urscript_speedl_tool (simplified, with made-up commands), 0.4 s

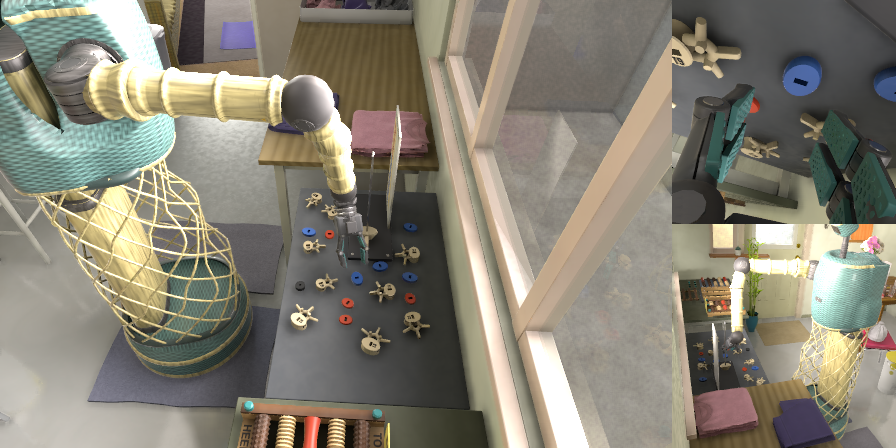R 60 1088 883, 15 77 -62, 97 0 24, 58. Base. Camera 1171, 0 72 69, 100 0 0

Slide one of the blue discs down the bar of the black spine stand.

speedl(in_tool([0.026, 0.015, 0.005, 0.01, -0.02, 0.01]), a=5)
rq_move(123)
set_base([0.000, 0.000, 0.000])
